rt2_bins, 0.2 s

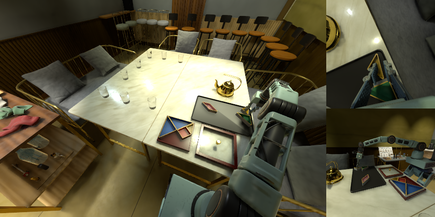R 761 -238 42, 25 -3 -97, -15 -99 0, 22. Base. Camera -7 165 677, 62 26 -74, 38 -92 0

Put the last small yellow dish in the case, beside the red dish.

0 128 128 128 128 128 128 253 128 128 128
